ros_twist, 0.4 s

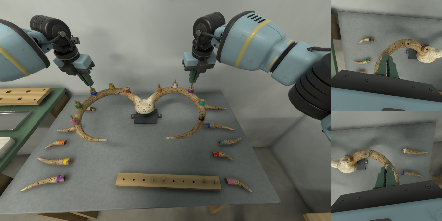R 692 -117 220, 21 6 -98, 21 -98 -1, 4. L 677 322 217, 21 -3 -98, -14 -99 0, 4. Base. Head 0 46. Camera 201 0 536, 70 0 -72, 0 -100 0

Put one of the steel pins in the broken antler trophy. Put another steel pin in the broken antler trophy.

right_twist: {linear: {x: 0.000, y: 0.000, z: -0.022}, angular: {x: 0.00, y: 0.00, z: 0.00}}
right_gripper: {position: 0.000}
left_twist: {linear: {x: 0.001, y: 0.000, z: -0.025}, angular: {x: 0.00, y: 0.00, z: 0.00}}
left_gripper: {position: 0.000}
cmd_vel: {linear: {x: 0.000, y: 0.000}, angular: {z: 0.000}}
head: {pan: 0.00, tilt: 0.00}
